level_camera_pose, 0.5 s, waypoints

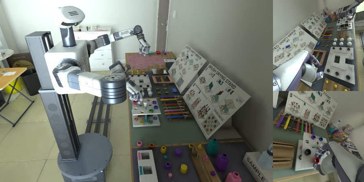R -9 566 849, 0 100 0, 90 0 -43, 19, tips 15 28 124, 24 62 125, 7 62 125, -10 42 58, -22 41 52. L 53 479 1435, -14 98 -15, -72 0 69, 8, tips 15 -30 125, 16 -63 125, 6 -44 75, -10 -40 66, -22 -39 59. Base. Camera 680, 0 51 86, 100 1 0
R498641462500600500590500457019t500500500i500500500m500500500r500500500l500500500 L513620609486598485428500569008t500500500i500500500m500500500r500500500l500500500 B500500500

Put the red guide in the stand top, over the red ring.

R498643462500600499590500456004t500505499i500499500m500496499r500500501 L513620609486598485428500570009t501501500i500499501l501500499
